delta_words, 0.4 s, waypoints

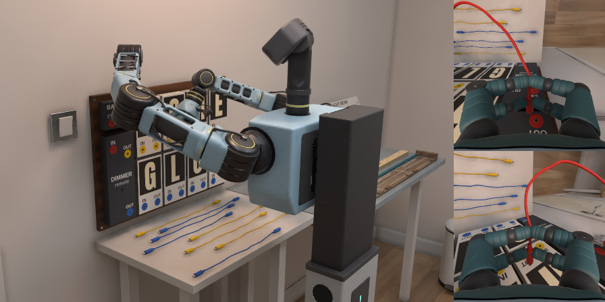R -160 427 1674, -38 82 -43, -51 -58 -64, 0, tips 19 -4 106, 19 6 107, -19 10 107, -19 -9 107. L -281 369 1550, -1 100 2, -64 0 -77, 0, tips 19 4 107, 19 -5 107, -19 -10 107, -19 10 106. Base. Camera 741, 0 27 96, 100 -1 0

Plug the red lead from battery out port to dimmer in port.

R up 1 near 1t500512489i500481481m500481482r500519481 L left 21 down 3 ccw 1 open 1t500487488i500518481m500519482r500481482 B500500500
